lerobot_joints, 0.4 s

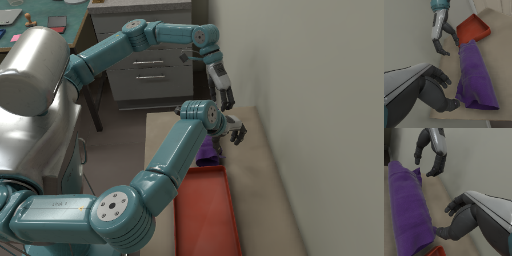R joints 127 20 -94 83 -95 61 -146, 654 -5 68, 3 1 -100, 83 56 3, 44, tips 15 18 124, 21 76 125, 4 77 125. L joints 122 43 -88 78 113 -67 -26, 652 183 68, 1 -3 -100, -48 87 -3, 43, tips 15 -18 125, 21 -76 125, 4 -76 125. Torso joints 104. Base. Camera 545 -572 717, 1 70 -71, 100 -4 -2
{"right_j1.pos": 127.2, "right_j2.pos": 19.5, "right_j3.pos": -93.9, "right_j4.pos": 83.0, "right_j5.pos": -94.8, "right_j6.pos": 60.7, "right_j7.pos": -145.9, "right_grip.pos": 45, "right_thumb_x.pos": 15.0, "right_thumb_y.pos": 17.9, "right_thumb_z.pos": 124.5, "right_index_x.pos": 20.9, "right_index_y.pos": 76.2, "right_index_z.pos": 125.4, "right_middle_x.pos": 4.0, "right_middle_y.pos": 76.6, "right_middle_z.pos": 125.2, "left_j1.pos": 121.8, "left_j2.pos": 42.7, "left_j3.pos": -87.5, "left_j4.pos": 78.2, "left_j5.pos": 113.1, "left_j6.pos": -67.1, "left_j7.pos": -26.3, "left_grip.pos": 45, "left_thumb_x.pos": 15.3, "left_thumb_y.pos": -18.1, "left_thumb_z.pos": 124.5, "left_index_x.pos": 21.0, "left_index_y.pos": -76.3, "left_index_z.pos": 125.5, "left_middle_x.pos": 4.1, "left_middle_y.pos": -76.2, "left_middle_z.pos": 125.2, "t1.pos": 103.9, "forward.pos": 0.0, "left.pos": 0.0, "turn_left.pos": 0.0}

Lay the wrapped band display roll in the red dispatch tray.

{"right_j1.pos": 132.0, "right_j2.pos": 15.1, "right_j3.pos": -95.0, "right_j4.pos": 80.8, "right_j5.pos": -95.8, "right_j6.pos": 67.9, "right_j7.pos": -132.5, "right_grip.pos": 98, "right_thumb_x.pos": 14.9, "right_thumb_y.pos": -9.3, "right_thumb_z.pos": 123.6, "right_index_x.pos": 20.9, "right_index_y.pos": 102.3, "right_index_z.pos": 124.6, "right_middle_x.pos": 4.0, "right_middle_y.pos": 103.2, "right_middle_z.pos": 125.3, "left_j1.pos": 128.9, "left_j2.pos": 47.1, "left_j3.pos": -91.5, "left_j4.pos": 83.6, "left_j5.pos": 106.6, "left_j6.pos": -66.8, "left_j7.pos": -8.2, "left_grip.pos": 62, "left_thumb_x.pos": 15.3, "left_thumb_y.pos": -9.6, "left_thumb_z.pos": 124.4, "left_index_x.pos": 21.0, "left_index_y.pos": -83.9, "left_index_z.pos": 125.4, "left_middle_x.pos": 4.1, "left_middle_y.pos": -84.7, "left_middle_z.pos": 125.1, "t1.pos": 103.5, "forward.pos": 0.0, "left.pos": 0.2, "turn_left.pos": 0.0}
